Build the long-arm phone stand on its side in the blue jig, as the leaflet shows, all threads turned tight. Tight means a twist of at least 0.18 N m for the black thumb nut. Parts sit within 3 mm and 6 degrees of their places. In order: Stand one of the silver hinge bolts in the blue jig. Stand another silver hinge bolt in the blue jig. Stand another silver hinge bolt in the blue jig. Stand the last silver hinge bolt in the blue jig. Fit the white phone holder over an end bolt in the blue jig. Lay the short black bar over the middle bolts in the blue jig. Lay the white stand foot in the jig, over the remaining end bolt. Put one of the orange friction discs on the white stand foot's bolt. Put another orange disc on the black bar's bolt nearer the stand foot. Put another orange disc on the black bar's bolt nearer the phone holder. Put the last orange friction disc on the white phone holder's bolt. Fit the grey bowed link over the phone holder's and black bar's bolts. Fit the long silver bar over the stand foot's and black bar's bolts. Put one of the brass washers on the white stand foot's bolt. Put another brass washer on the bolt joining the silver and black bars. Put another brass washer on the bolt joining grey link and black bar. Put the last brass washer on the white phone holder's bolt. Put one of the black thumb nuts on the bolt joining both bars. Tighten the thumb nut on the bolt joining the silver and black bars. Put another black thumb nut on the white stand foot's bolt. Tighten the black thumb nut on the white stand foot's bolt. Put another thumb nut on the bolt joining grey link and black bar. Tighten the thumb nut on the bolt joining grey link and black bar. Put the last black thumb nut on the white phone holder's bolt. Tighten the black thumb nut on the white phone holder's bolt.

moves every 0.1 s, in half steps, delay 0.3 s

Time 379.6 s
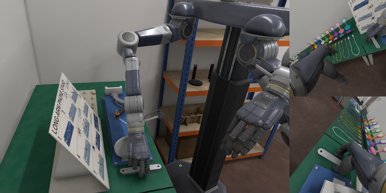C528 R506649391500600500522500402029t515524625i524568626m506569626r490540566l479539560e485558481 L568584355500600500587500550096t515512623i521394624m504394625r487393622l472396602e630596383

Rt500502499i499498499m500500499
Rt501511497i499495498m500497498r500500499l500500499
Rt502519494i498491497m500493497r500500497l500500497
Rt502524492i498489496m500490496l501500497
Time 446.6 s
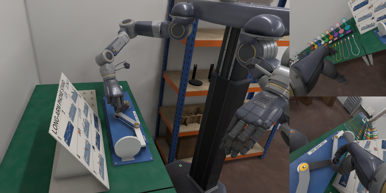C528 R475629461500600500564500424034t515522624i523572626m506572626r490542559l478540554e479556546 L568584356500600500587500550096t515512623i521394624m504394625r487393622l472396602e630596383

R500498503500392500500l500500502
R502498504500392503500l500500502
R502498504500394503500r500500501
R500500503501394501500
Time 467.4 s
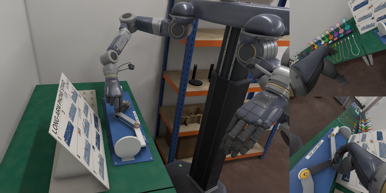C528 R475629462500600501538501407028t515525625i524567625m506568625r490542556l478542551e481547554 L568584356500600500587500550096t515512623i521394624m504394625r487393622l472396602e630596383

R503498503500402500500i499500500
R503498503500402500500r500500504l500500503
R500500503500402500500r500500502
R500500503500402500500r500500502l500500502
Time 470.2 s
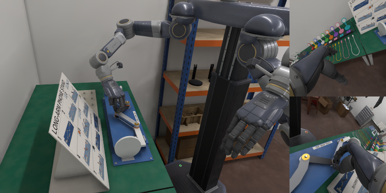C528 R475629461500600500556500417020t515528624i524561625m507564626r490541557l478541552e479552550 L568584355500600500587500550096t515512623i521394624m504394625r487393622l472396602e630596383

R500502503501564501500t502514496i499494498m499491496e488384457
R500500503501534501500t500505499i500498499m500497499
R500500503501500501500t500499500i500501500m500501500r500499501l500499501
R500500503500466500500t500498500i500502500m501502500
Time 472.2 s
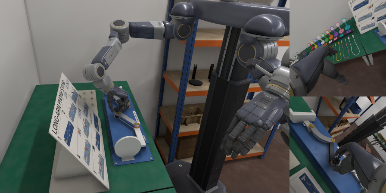C528 R475629462500600500566500575027t516526625i524568625m506568625r490540566l478540559e474549507 L568584355500600500587500550096t515512623i521394624m504394625r487393622l472396602e630596383

Ri500495500m500501500
Ri499494500
Rt500503499i499499500m501500500
R503500503500516500500t500508498i499498499m500496499r500500499
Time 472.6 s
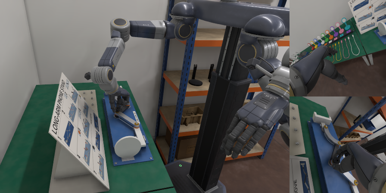C528 R475629462500600500550500586023t515526625i524563626m506566625r490540566l478540559e474548504 L568584355500600500587500550096t515512623i521394624m504394625r487393622l472396602e630596383

R503500503500554500500t501511498i499497499m500495499r500500497l501500498
R500500503500586500500t501510498i499496499
R500500503499598499500t501511497i499495498m500495498r500500497l501500497
R500500503497600500500t501512497i499494498m500493498r500500497
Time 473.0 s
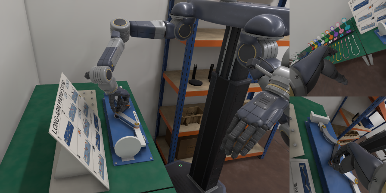C528 R475629462500600500559500581021t515528624i524562626m506566625r490540566l478540559e474548505 L568584355500600500587500550096t515512623i521394624m504394625r487393622l472396602e630596383

R501500501499600501500t502511497r500500497l500500498
R501500501500598500500r500500497l500500498
R501498501500598500500r500500497l500500498
R501498501500598500500t502513497i499493498l500501498
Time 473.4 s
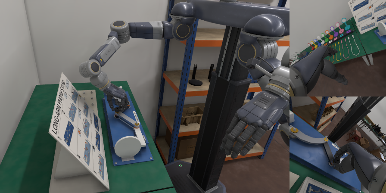C528 R475629462500600500600500509020t515529624i524562625m507566625r490540561l479540556e473553522 L568584355500600500587500550096t515512623i521394624m504394625r487393622l472396602e630596383

R501500501500598500500t502514496m499492497r500501498l500501498
R499500501500600500500t502516495i499492497l500501498
R499500501499600501500r499501498
R500498500499594501500m500491497l500501499
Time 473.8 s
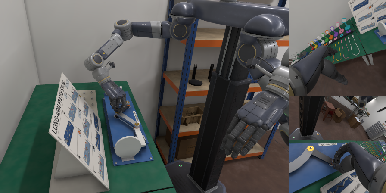C528 R475629461500600500579500438019t515529624i524561625m506566625r491540558l479540553e477553543 L568584355500600500587500550096t515512623i521394624m504394625r487393622l472396602e630596383

R500498500500580500500r499501499l500501499
R499500501501570501500t501513496i498493498m500492497r500502499
R499500501500554500500t501508498i499496499m500495498r500501500e489398458
R501498501500522500500t500501500i500499500m500499500r500499500
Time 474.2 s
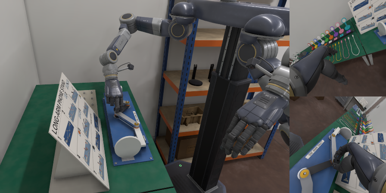C528 R475629461500600500520500402019t515530624i524561625m506566625r490541557l478542551e481543554 L568584356500600500587500550096t515512623i521394624m504394625r487393622l472396602e630596383

R499500501500488500500t500499500i500501500m500501500l500499501
R500500503500454500500t500498500i500502500m500503500
R499498504499432501500t500498500i500504500m500504500
R500498503499418501500t499495500i500508500m500506500r500500502l501500501
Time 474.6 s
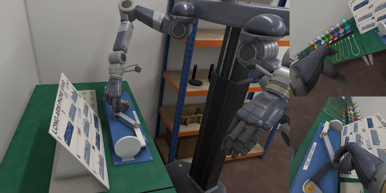C528 R476629461500600501499501400021t515528625i524562625m506566625r490541557l478542551e480530548 L568584355500600500587500550096t515512623i521394624m504394625r487393622l472396602e630596383

R501500501500410500500i500508500m500503500r500500504l500500502
R503500500500404500500l501498505
R503500500500402500500i500502500r500500506
R504498501500402500500l500500503
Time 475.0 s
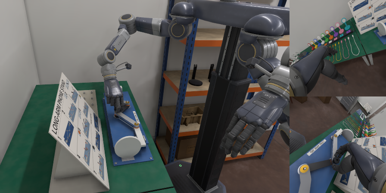C528 R475629462499600500558500418032t515523625i524570625m506572625r490540558l478541553e479550549 L567584356500600500587500550096t515512623i521394624m504394625r487393622l472396602e630596383

R503498503500402500500r500500504l500500503
R500498503501402501500
R500500503501404501500r500500502
R501500501500404500500
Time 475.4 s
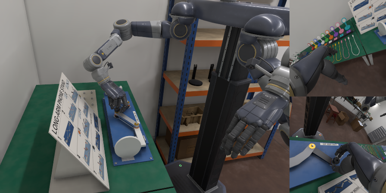C528 R475629462500600499598500480035t515522625i524572625m506571625r490540564l478540557e474553530 L568584355500600500587500550096t515512623i521394624m504394625r487393622l472396602e630596383

R503500503500404500500t500502500i499498500m500499500l501500501
R500498503501404501500t500506500i499495500m500495500
R500498503501404501500i500495500
R501498501500432500500t500505500i500495500m500495500
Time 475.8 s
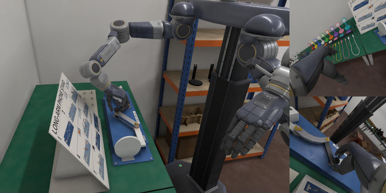C528 R475629461500600499590500543035t515522625i524572625m506571625r490540566l478539559e473551516 L568584355500600500587500550096t515512623i521394624m504394625r487393622l472396602e630596383

R501500501500474500500t500502500i500495500m500495500
R500500503500496500500t499500500i500495500m500498500
Ri500495500m500501500
Rt500504499i500499499m500499499
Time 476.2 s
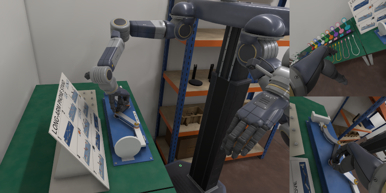C528 R475629461500600500551500586024t516527625i524565626m506566625r490540566l479539560e474548504 L568584355500600500587500550096t515512623i521394624m504394625r487393622l472396602e630596383

Rt501511498i499497499m500495499r500500498l500500499
R501500501500504500500t501515496i499495498m500493498r500500497l500500497
R502500504500538500500t501512497i499495499m500495498
R502500504500578500500t501512497m500494498r500500497l501500497
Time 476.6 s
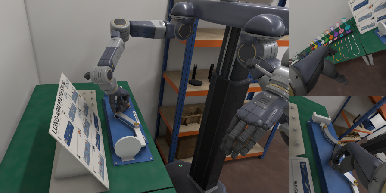C528 R475629462500600500551500586023t515527625i524563625m506566625r490540566l479539560e474548504 L568584355500600500587500550096t515512623i521394624m504394625r487393622l472396602e630596383

R500500503500596500500t501512497i499494499r500500497l501501497
R500500503499598501500i499494498m499493498
R503500503499598501500t502514496i499493498m499492497r500500497l500500498
R503500503500598500500t503516496m499491497l500500498
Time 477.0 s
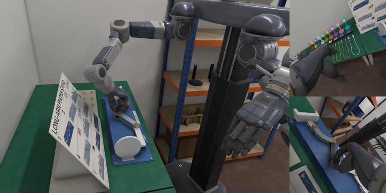C528 R475629461500600500580500560021t515529624i524563625m507565625r490540563l479539556e474550508 L568584355500600500587500550096t515512623i521394624m504394625r487393622l472396602e630596383

R501500501500598500500t503517495i499493498r500501497l500500498
R501498501500598500500r500501497l500501498
R501498501499598501500
R499500501499598501500r500501498l500501499
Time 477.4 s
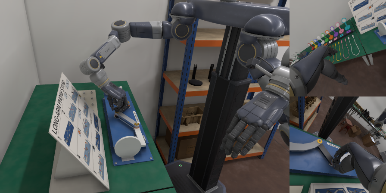C528 R475629462500600501598501479020t515529624i524563625m506565625r490540559l479540553e474553530 L568584355500600500587500550096t515512623i521394624m504394625r487393622l472396602e630596383

R499500501500600500500
R500500503500598500500
R501500501499584501500t503516495i498492497r499501499l500501499
R499500501499572501500
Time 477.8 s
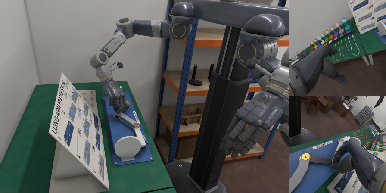C528 R475629461500600501556501417020t515529624i524563625m506565625r490542556l478541551e479551549 L568584356500600500587500550096t515512623i521394624m504394625r487393622l472396602e630596383

R499500501501564501500t503514496i499493498m500492497
R501500501500536500500t501506499i500497500m500497499
R501500501500504500500t499499500i501500500m500501500r501499501l500499501
R500500503500470500500t499498500i500502500m500502500
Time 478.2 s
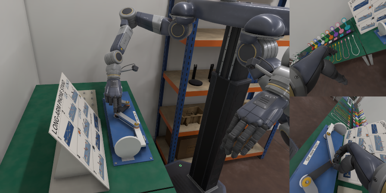C528 R475629461500600500507500400020t515529624i523563625m506565625r490542556l478542551e481540553 L568584356500600500587500550096t515512623i521394624m504394625r487393622l472396602e630596383

R500500503500442500500t499497500i500503500m500503500
R500498503500426500500t500497500i499504500m500504500
R501498501500414500500t500495500i500506500m500505500r500499502l501500501
R503500500500406500500t500497500m500503500r500499506l500500503
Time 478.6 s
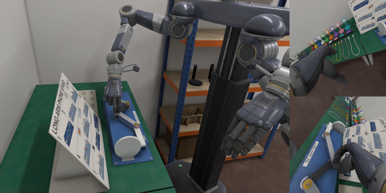C528 R475630462500600501520501402025t515526625i524566626m506567625r491541557l478541551e481543554 L568584355500600500587500550096t515512623i521394624m504394625r487393622l472396602e630596383

R503500500500402500500i500503500l500499503
R501498501500402500500l501498506
R503498503500404500500r499500502
R503500503500404500500r499500502l501499504
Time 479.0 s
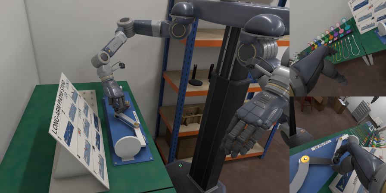C528 R475630461500600500578500437034t515523625i524571626m506571626r491540561l478541554e477553543 L567584355500600500587500550096t515512623i521394624m504394625r487393622l472396602e630596383

R500500503500404500500r500500502
R500498503501404501500r500500502
R500498503501404501500r500500502
R502500504500404500500t500506500i500494500m501495500
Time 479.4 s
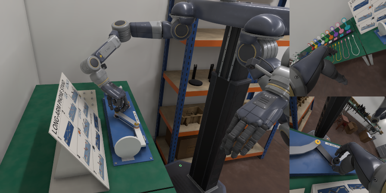C528 R475630462500600499600500497034t515522625i524571626m506571626r490540564l479539559e474553528 L568584355500600500587500550096t515512623i521394624m504394625r487393622l472396602e630596383

R501500501500404500500
R501498501500416500500t500506500i500494500m500495500
R501498501500454500500t500500499i500494500m500494500
R502500504500486500500t500499500i500494500m500499500
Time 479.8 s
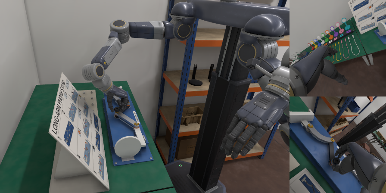C528 R475629462500600500569500572026t515526625i524567626m507568626r490540566l479539559e474549507 L568584355500600500587500550096t515512623i521394624m504394625r487393622l472396602e630596383

Ri500494500
Rt500504499i500498499m500498499
R501500501500514500500t500511497i499497498m500495498r500500498l500500499
R501500501500552500500m500494498r500500497l501500497
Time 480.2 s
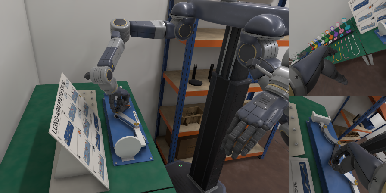C528 R475629462500600500552500585023t515525625i524562626m507565626r490540566l479539559e474548505 L568584355500600500587500550096t515512623i521394624m504394625r487393622l472396602e630596383

R501498501500584500500t501510498i499496499
R500498503500596500500t502510498i499495499m499494498r500500497
R500498503499598501500t502512498i499494499m499493498r500500497l500500497
R503500503499598501500t502512497i499494498
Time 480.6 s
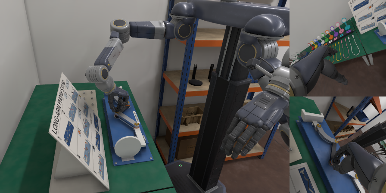C528 R475629462500600500573500568021t514527624i524562625m507564625r490540564l479539558e474549507 L568584355500600500587500550096t515512623i521394624m504394625r487393622l472396602e630596383

R501500501500598500500t502514496i499493497m500492497r500500497
R501498501500598500500t502516496m500492497r500501497l500501498
R501498501499598501500i498492498m500491497
R501500501499598501500r500501498l500501498
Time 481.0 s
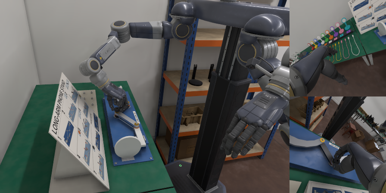C528 R475629462500600500600500491020t515528624i524561625m506564625r490540560l479539554e474553527 L568584355500600500587500550096t515512623i521394624m504394625r487393622l472396602e630596383

R500500503500598500500r500501498
R500500503500598500500t503516495l500501499
R499500501499594501500
R499500501499580501500m499491496r499501499l500501499
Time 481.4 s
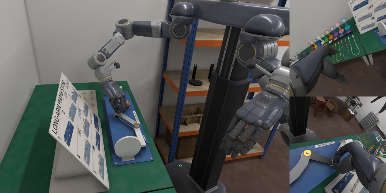C528 R475630461500600501573501431020t515528624i524562626m507564626r490541558l479540552e477553542 L568584355500600500587500550096t515512623i521394624m504394625r487393622l472396602e630596383

R500500503501570501500
R500500503501556501500t501510497i499494498m500494497
R500500503500524500500t500502500i500499500m501499500r501500500
R500500503500490500500t500499500i500501500m501501500l500500501
